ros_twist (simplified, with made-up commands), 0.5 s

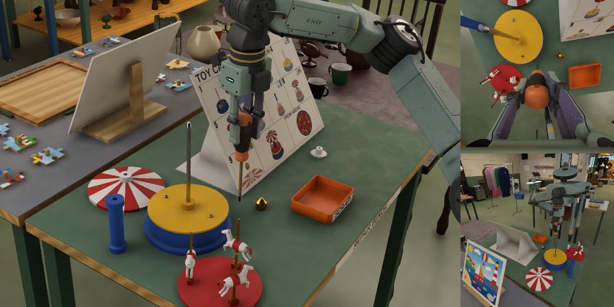R 641 225 247, 0 0 -100, -3 -100 0, 31. Base. Camera -20 1034 835, 55 -65 -52, -74 -67 4

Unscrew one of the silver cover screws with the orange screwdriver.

twist: {linear: {x: 0.042, y: 0.093, z: 0.027}, angular: {x: 0.01, y: 0.00, z: -1.64}}
gripper: {position: 0.022}
cmd_vel: {linear: {x: 0.000, y: 0.000}, angular: {z: 0.000}}
